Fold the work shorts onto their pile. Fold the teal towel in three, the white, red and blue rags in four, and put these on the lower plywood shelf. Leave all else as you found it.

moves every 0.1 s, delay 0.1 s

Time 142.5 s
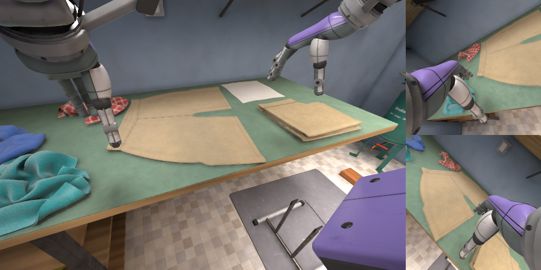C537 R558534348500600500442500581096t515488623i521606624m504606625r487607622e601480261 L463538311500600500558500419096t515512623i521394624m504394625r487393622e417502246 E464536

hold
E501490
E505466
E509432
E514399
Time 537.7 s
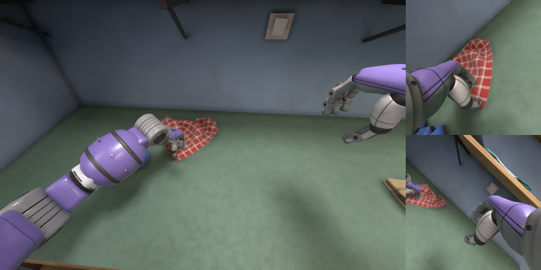C542 R565546309505595532488469594044t515517624i521576625m504576626r487577622e621553245 L479623362500600500473500404036t515478624i521426625m504427625r487429621e421584284 E508542

Lt501488497i500510498m500505499r500503500
L500504499m500504500r500504500
Lt500501501i500503500r500504500
Lt499505503i500500501m500501501r500503500
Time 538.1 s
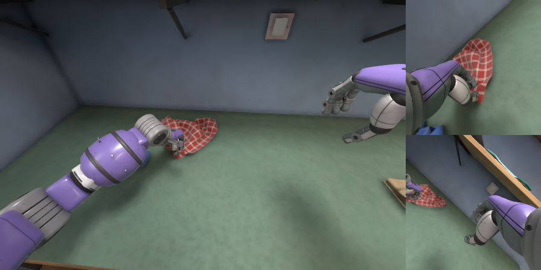C542 R565546309505595532488469594044t515517624i521576625m504576626r487577622e621553245 L479623362500600501473501404011t516460620i521437623m504433624r487434621e422584283 E508542

L500504499t499507503r500503500
L500505499t499506502
Li500498501
Lt500507502i500496501m500500501r500498500
L500505499t499508502r500496500
Li500496501
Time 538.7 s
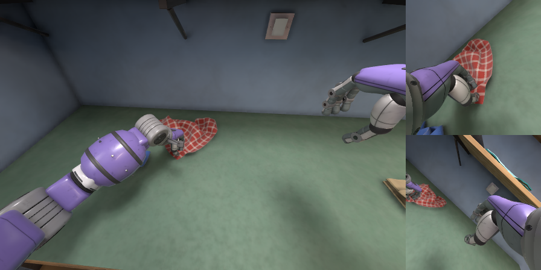C542 R565546309505595532488469594044t515517624i521576625m504576626r487577622e621553245 L479623362500600501473501404015t516465623i521437624m504433624r487436621e422584284 E508542

L500505500t499505502r500501500
Lt500498500i500501500r500503500
L499504499500500500500t501491497i500504499m500502499
Lt501486495i500508498m500504499r500502500
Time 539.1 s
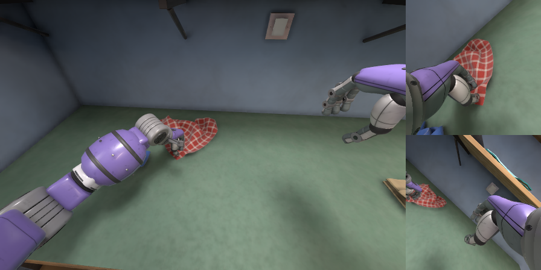C542 R565546309505595532488469594044t515517624i521576625m504576626r487577622e621553245 L479623363500600501473501404017t515466623i521436624m504434625r487436621e422584284 E508542

L500504500
L500504500t501493498r500501500
Li500504499m500502500r500502500
Lm500502500
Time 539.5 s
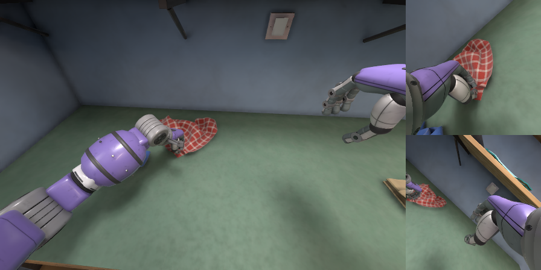C542 R565546309505595532488469594044t515517624i521576625m504576626r487577622e621553245 L479623363500600501473501404001t516455620i521441623m504437624r487439621e422584284 E508542

L500504500500500500500t500496499i499505499
Lm500503500r500501500
L500505499r500501500
L499505499500500500500t501494499i500505499m500503500r500502500
Lt501494498
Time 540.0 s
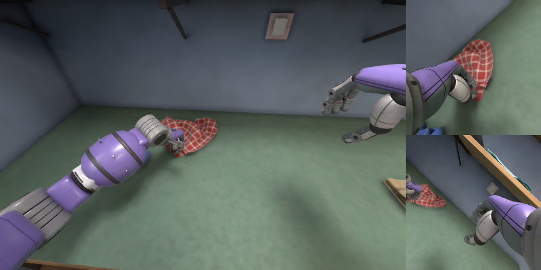C542 R565546309505595532488469594044t515517624i521576625m504576626r487577622e621553245 L480623363501600502473502404000t516455620i520441624m504438624r487440621e422585283 E508542

Li500506498
Lt501493497m501504499r500502500
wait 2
L500505499
hold
L500504499
L500501499
L500497498
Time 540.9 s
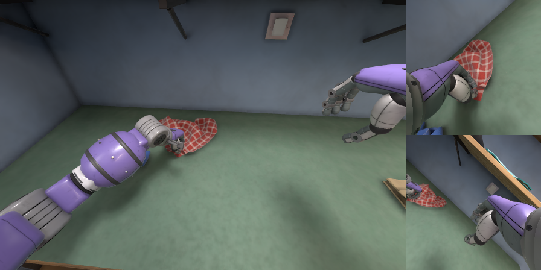C542 R565546309505595532488469594044t515517624i521576625m504576626r487577622e621553245 L479623363501600503473503404000t516455621i521441624m504439624r487443621e422585283 E508542

L500491498
L500486498
L499484497
L500484498i500507498
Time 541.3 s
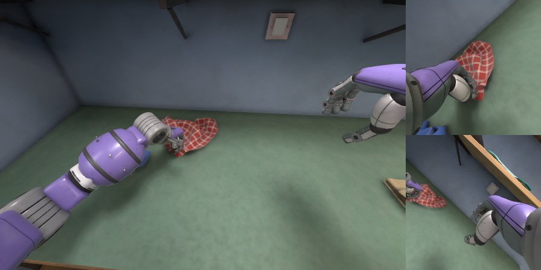C542 R565546309505595532488469594044t515517624i521576625m504576626r487577622e621553245 L479619362501600502473502404000t516455621i521441624m504439624r487443621e421583284 E508542

L500484498
L500486498m500503499
L499488498
L500490498
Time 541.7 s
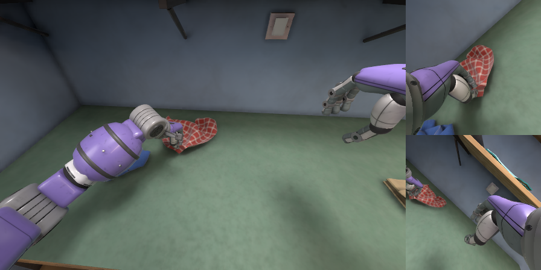C542 R565546309505595532488469594044t515517624i521576625m504576626r487577622e621553245 L479613361501600502473502404000t516455621i521441624m504440624r487443621e420582284 E508542

L500494499m500503499
hold
hold
L500500500t501492497i499507498
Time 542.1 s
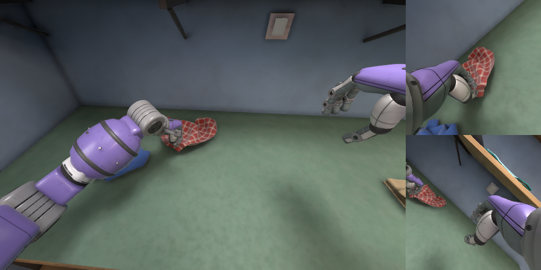C542 R565546309505595532488469594044t515517624i521576625m504576626r487577622e621553245 L479610360501600502473502404000t516455621i521441624m504440624r487443621e420581285 E508542

Rt500498500i500502500m500502500r500502500 L501499499t501490496i499509497m500504499
R501501500t500497500i500503500m500503500r500503500 L503494497501501500500t501486494i499511496m500505498
R502503500499499500500r500503500 L507489495t502485494r500501500
R503504500 L508485494501501500500i499512496m500506498
R503504500499499500500 L509484493502502500500t502485493
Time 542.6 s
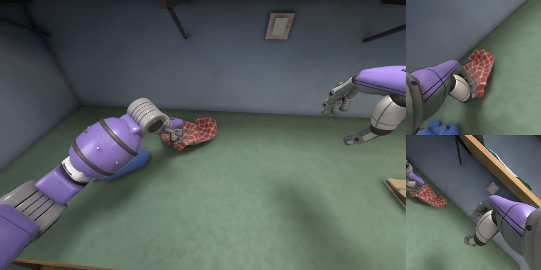C542 R566547309505595531487470594049t515515624i521579625m504579626r487580622e621553243 L482606358501600503472503404000t516455621i521441625m504440624r487444621e420581286 E508542

R503504501498499500500 L509484493t502485493r500501500
R503505501 L509483492501501500500t502484493i500513495
R503505500499499501500 L509482492501502499500m501507498r500501500
R503505500499499501500 L509480492502502499500r500501500
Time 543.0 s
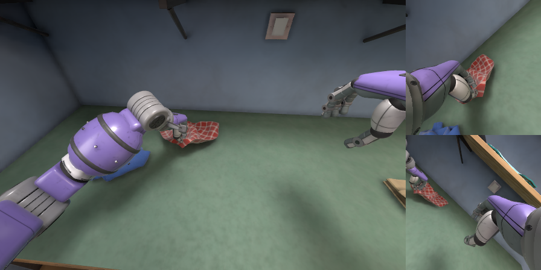C542 R567549309504596529486471595049t515514624i521579625m504579626r487580622e622553241 L485599355501600506469506405000t516455622i521441625m504440625r487444621e421580287 E508542

R502506500498499500500 L510479492502502500500i499514495m500507497r500501500
R502507501498499500500 L510479492502502500500t502483492r500501500
R502507502498499500500 L509477491502502499500m500507497
R503507501498499501500t500499500i500501500r500501500 L508476491502502499500t502483492e501491507
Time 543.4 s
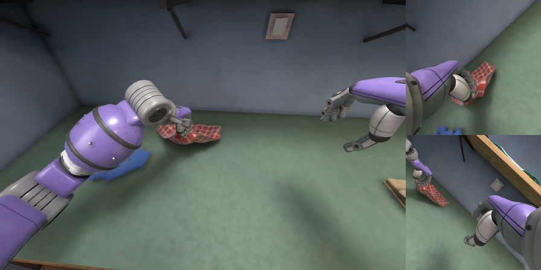C542 R567552309503596527484474595049t515514624i521579625m504579626r487580622e622554239 L489591352502600509467509406000t516455622i520441625m504441625r487445621e422578289 E508542

R503508501498498503500 L508475491502502500500
R502508501498497505500i500501500m500501500 L508475491503502500500
R502509502497496507500 L509472490503503499500
R503509502497496507500t500499500i500501500m500501500r500501500 L507471490503503499500
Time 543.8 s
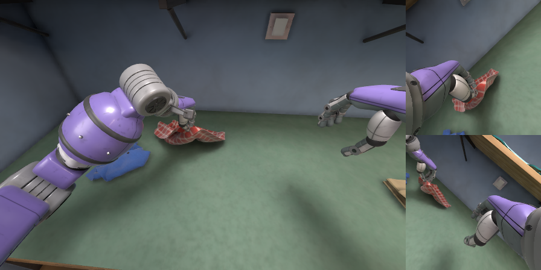C542 R568556310495597523482476595051t515514624i521580625m504580626r487580622e623555234 L493578348504599513464513408000t516455622i520441625m504441625r487446621e424574293 E508542

R503510502498497507500 L506471490503502500500
R502510502498497507500t500499500i500502500m500501500r500501500 L507472489503502500500
R502511503497496508500r500501500 L507471490503503500500
R503511503497496508500t500499500m500501500r500501500 L506471491503503499500
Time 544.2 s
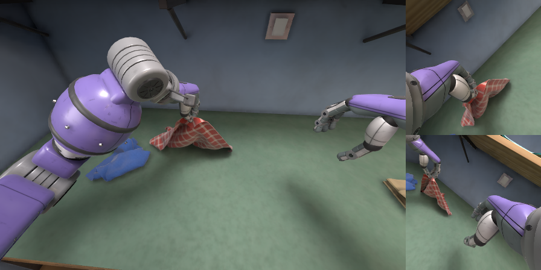C542 R569560311484597519479478595053t515513624i521581625m504581626r487581622e623557229 L496566344504598518460518410000t516455622i520441625m504441625r487446621e427569297 E508542

R502511503497497507500 L505471491503502499500
R502511502498497507500t500498500m500501500r500501500 L505471491503502500500
R502511503498496507500i500501500 L505472493503503500500e502479510
R503511503497496507500m500501500r500501500 L505473493503503500500e496474509
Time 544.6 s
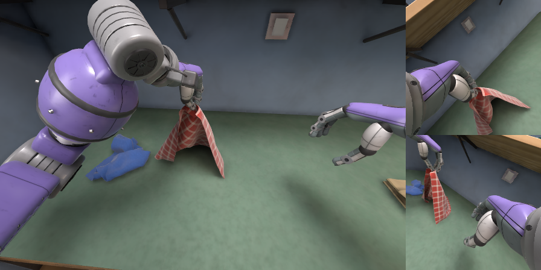C542 R569565312472595514477479595055t514511624i521582625m504582626r487582622e623560226 L498554340506597522457523413000t516455622i520441625m504441625r487446621e429563301 E508542

R503510503497497507500m500501500 L504475494503502500500e494472508
R502510503497497507500i500501500m500501500r500501500 L504476494503502499500e494473506
R502510503497496507500 L504476495503503499500e494473505
R502510503497496506500t501499500m500501500r500501500 L503477496503503500500e495475504
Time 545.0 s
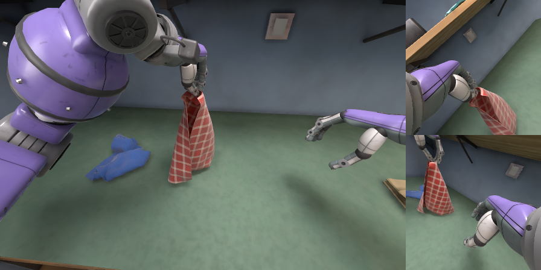C542 R570569313462592508474480594057t514511624i521583625m504583626r487583622e621564225 L500543338507596527454527415000t516455622i520441625m504441625r487446621e426551304 E508542

R502510503497496506500 L503478496503502500500e500479504
R502509502497497506500i500501500m500501500r500501500 L503479496503502500500e502484503
R502509502498497506500t500499500 L503481496502502500500e503487503
R502508503498497505500m500501500 L502481497502502499500e501485502
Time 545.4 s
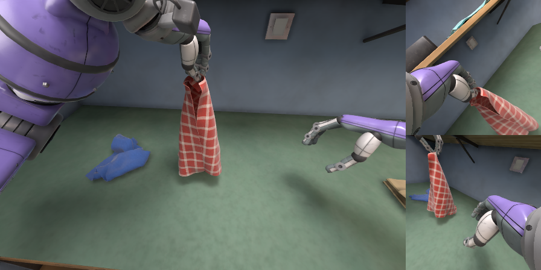C542 R571573314453588503470481594058t515510624i522584625m504584625r487584622e620568226 L501534336508595530452530418000t516455622i520441625m504441625r487446621e427543306 E508542

R502509503497497505500 L502481497502502499500e501486502
R502508502498497505500 L502482498502502500500e502487502
R502505501499498503500 L502489498502501500500
hold
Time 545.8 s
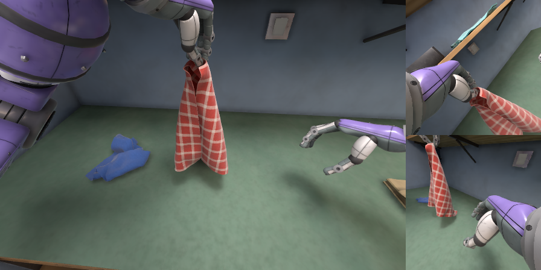C542 R571576314448585498468482593059t515510625i522584625m504584625r487584622e618570227 L502527335509594533450533420000t516455622i520441625m504441625r487446621e427538306 E508542

hold
R499500500
hold
hold
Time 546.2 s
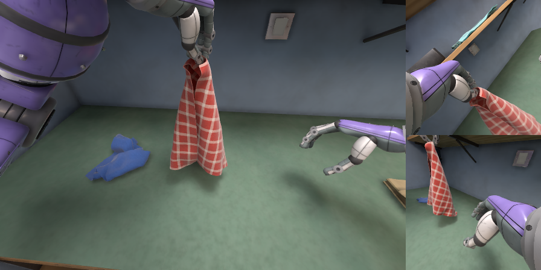C542 R571576314448585498468482593059t515510625i522584625m504584625r487584622e618570227 L502527335510594533450533420000t516455622i520441625m504441625r487446621e427538306 E508542

hold
hold
hold
hold
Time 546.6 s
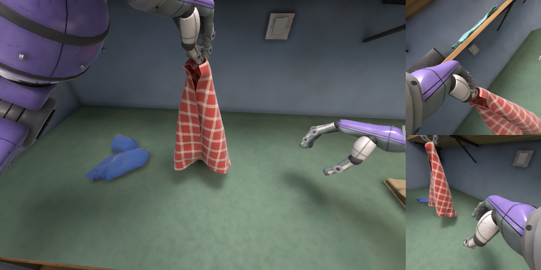C542 R571576314448585498468482593059t515510625i522584625m504584625r487584622e618570227 L502527335510594533450533420000t516455622i520441625m504441625r487446621e427538306 E508542

hold
hold
hold
hold
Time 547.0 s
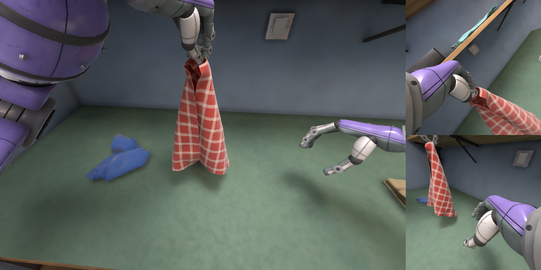C542 R571576314448585498468482593059t515510625i522584625m504584625r487584622e618570227 L502527335510594533450533420000t516455622i520441625m504441625r487446621e427538306 E508542

hold
hold
hold
hold
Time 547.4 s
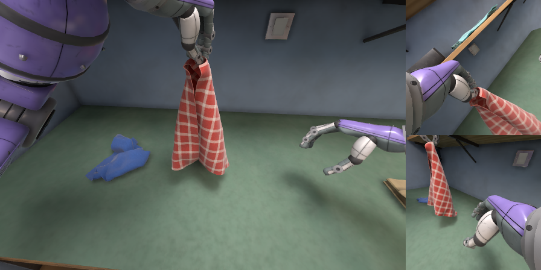C542 R571576314448585498468482593059t515510625i522584625m504584625r487584622e618570227 L502527335510594533450533420000t516455622i520441625m504441625r487446621e427538306 E508542

hold
hold
hold
hold
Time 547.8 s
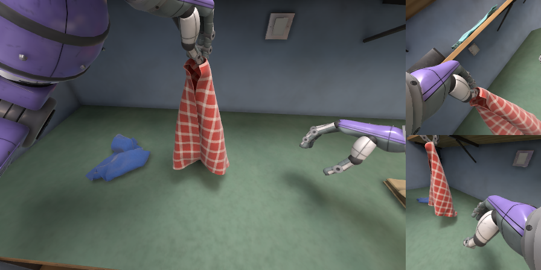C542 R571576314448585498468482593059t515510625i522584625m504584625r487584622e618570227 L502527335510594533450533420000t516455622i520441625m504441625r487446621e427538306 E508542

hold
hold
hold
hold
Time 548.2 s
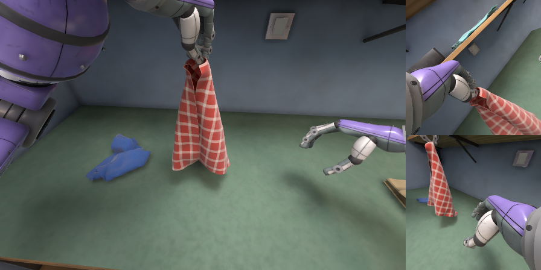C542 R571576314448585498468482593059t515510625i522584625m504584625r487584622e618570227 L502527335510594533450533420000t516455622i520441625m504441625r487446621e427538306 E508542

hold
hold
L503500497499497500500
L507500493499493500500e507487503
L509499490499490499500e507482503
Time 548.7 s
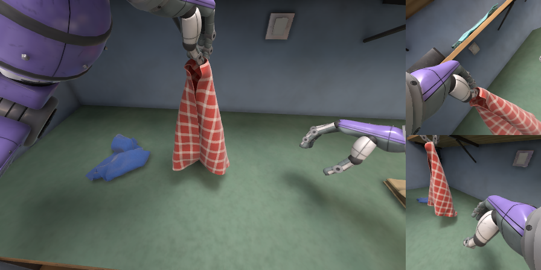C542 R571576314448585498468482593059t515510625i522584625m504584625r487584622e618570227 L503527334508594533454532417000t516455622i520441625m504441625r487446621e429536307 E508542

L509499490498490499500e506478502
L509500491498490499500e509478502
L509501492498488498500e511476501
L509500492498487498500e512476501
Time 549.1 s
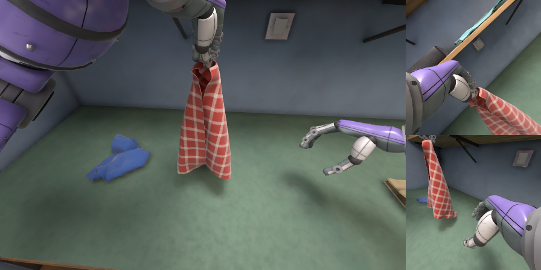C542 R571576314448585498468482593059t515510625i522584625m504584625r487584622e618570227 L506527330505595531466531411000t516455622i520441625m504441625r487446621e432529308 E508542

L507500493497487499500e514478501
Re501497500 L506501495497486499500e514478500
L505501497498486498500e511475497
L503504498498486498500e507476496
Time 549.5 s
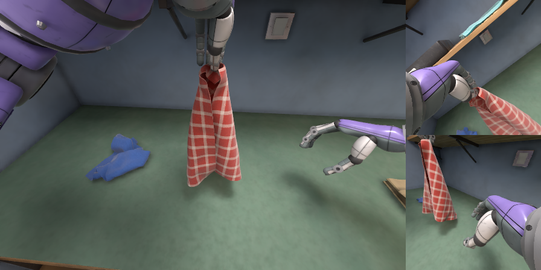C542 R571576315448585498468482593059t515510625i522584625m504584625r487584622e618570227 L509528327501596528489528405000t516455622i520441625m504441625r487446621e438516307 E508542

R500501500 L501508500497486499500e505477495
L500512501497486499500e506482496
L500518502497488499500e507491498
L500521503497489499500e508495499
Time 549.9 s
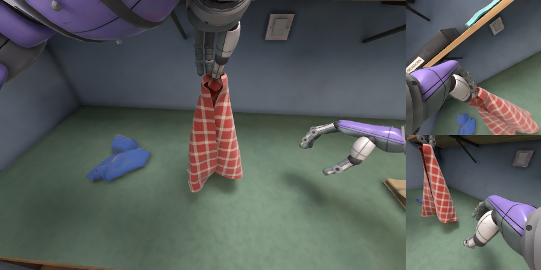C542 R571576315448585498468482593059t515510625i522584625m504584625r487584622e618570227 L509533328497597524508524403000t516455622i520441625m504441625r487446621e441509306 E508542

L501522503498490499500e507497500
L501521503498491500500e507496500
L501520503498492500500e506496500
L500513502499495500500e505496499
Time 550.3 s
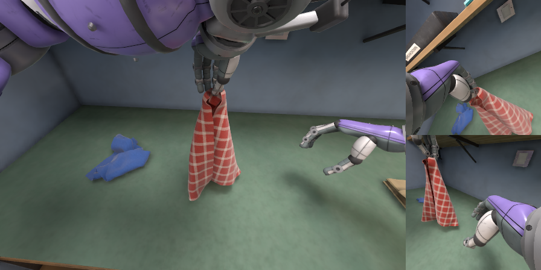C542 R571576315448585498468482593059t515510625i522584625m504584625r487584622e618570227 L510542329495598520522521405000t516455622i520441625m504441625r487446621e443508306 E508542

hold
hold
hold
hold
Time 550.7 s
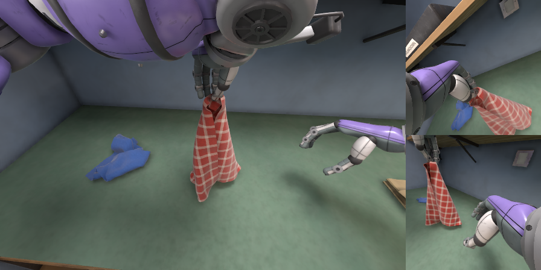C542 R571576314448585498468482593059t515510625i522584625m504584625r487584622e618570227 L510543329494598520523521405000t516455622i520441625m504441625r487446621e444507306 E508542

hold
hold
hold
hold
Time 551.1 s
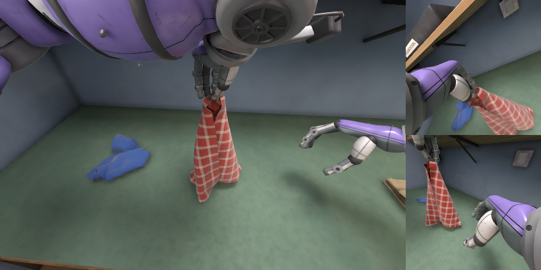C542 R571576314448585498468482593059t515510625i522584625m504584625r487584622e618570227 L510543329494598520523521405000t516455622i520441625m504441625r487446621e444507306 E508542

hold
hold
hold
hold
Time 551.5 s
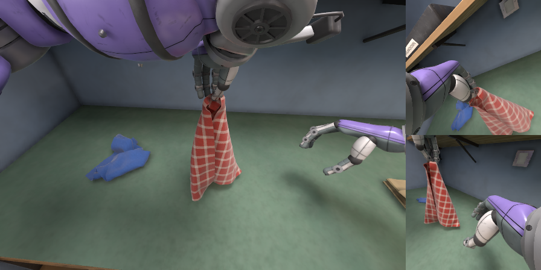C542 R571576314448585498468482593059t515510625i522584625m504584625r487584622e618570227 L510543329494598520523521405000t516455622i520441625m504441625r487446621e444507306 E508542

hold
hold
hold
hold
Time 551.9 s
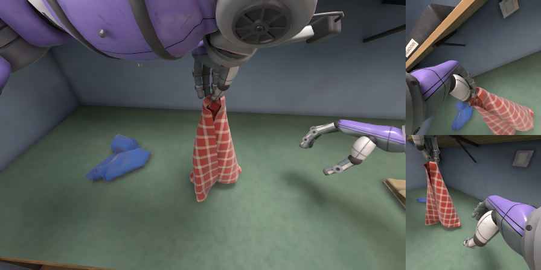C542 R571576314448585498468482593059t515510625i522584625m504584625r487584622e618570227 L510543329494598520523521405000t516455622i520441625m504441625r487446621e444507306 E508542

hold
hold
hold
hold
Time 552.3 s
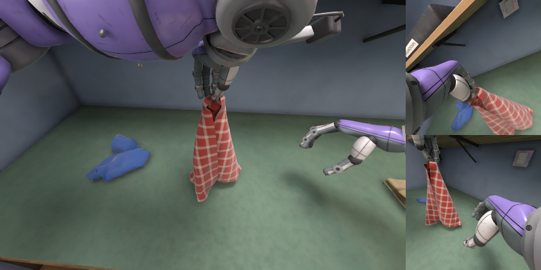C542 R571576314448585498468482593059t515510625i522584625m504584625r487584622e618570227 L510543329494598520523521405000t516455622i520441625m504441625r487446621e444507306 E508542

hold
hold
hold
hold
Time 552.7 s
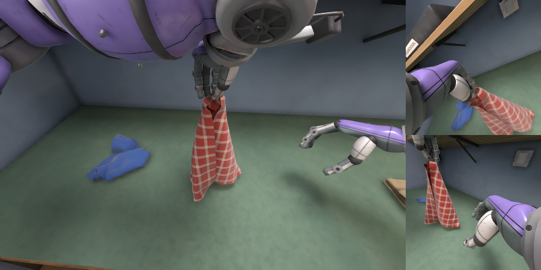C542 R571576314448585498468482593059t515510625i522584625m504584625r487584622e618570227 L510543329494598520523521405000t516455622i520441625m504441625r487446621e444507306 E508542

hold
hold
hold
hold
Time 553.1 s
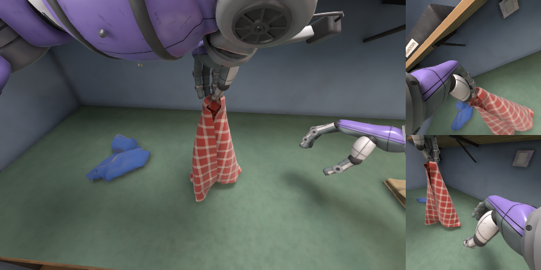C542 R571576314448585498468482593059t515510625i522584625m504584625r487584622e618570227 L510543329494598520523521405000t516455622i520441625m504441625r487446621e444507306 E508542

hold
hold
hold
hold
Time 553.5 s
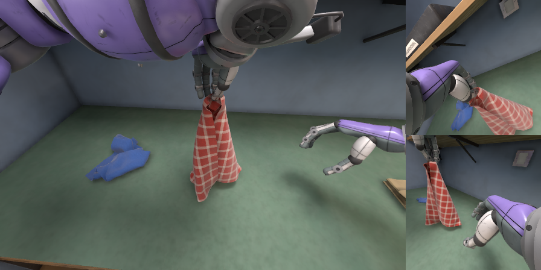C542 R571576314448585498468482593059t515510625i522584625m504584625r487584622e618570227 L510543329494598520523521405000t516455622i520441625m504441625r487446621e444507306 E508542

hold
hold
hold
hold
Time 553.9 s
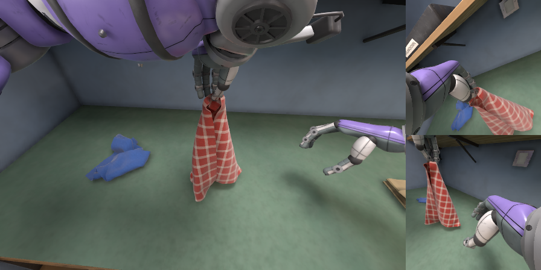C542 R571576314448585498468482593059t515510625i522584625m504584625r487584622e618570227 L510543329494598520523521405000t516455622i520441625m504441625r487446621e444507306 E508542

hold
hold
L498506503500498499500e498498499
L496512505499497499500e496494497
L494514507499497500500e495494497
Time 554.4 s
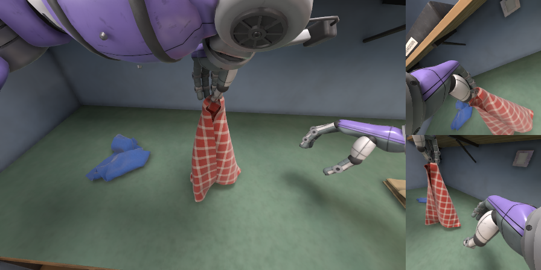C542 R571576315448585498468482593059t515510625i522584625m504584625r487584622e618570227 L509546330495598520525520405000t516455622i520441625m504441625r487446621e443506305 E508542

L494514507499497500500e496494497
L495515507499497500500e497491496
L494516507499497500500e498492496
L493515508499497500500e498494497
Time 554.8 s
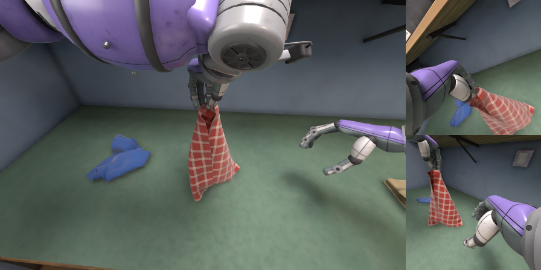C542 R571576314448585498468482593059t515510625i522584625m504584625r487584622e618570227 L506552333493598518529519406000t516455622i520441625m504441625r487446621e442503304 E508542

L492516509499496499500e498494497
L492516510499496499500e497501500
L491518510499497500500e496507502
L490519511499497500500
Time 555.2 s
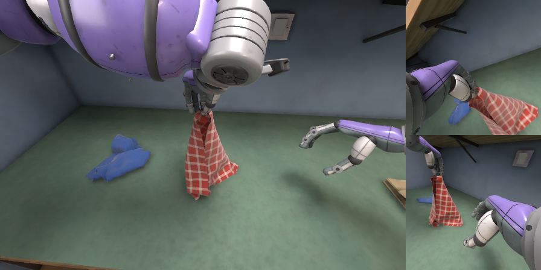C542 R571576315448585498468482593059t515510625i522584625m504584625r487584622e618570227 L503560337493599516534517408000t516455622i520441625m504441625r487446621e440503304 E508542

L489518512499497500500
L489518512499498500500
L488519512499498500500
L486519513499497499500
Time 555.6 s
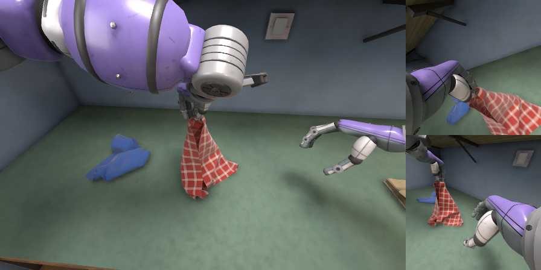C542 R571576314448585498468482593059t515510625i522584625m504584625r487584622e618569227 L498567342493599514538516409000t516455622i520441625m504441625r487446621e437508305 E508542

L486520514499497499500
L487519515499497500500
L487520514499497500500e494508501
L487520514500497500500
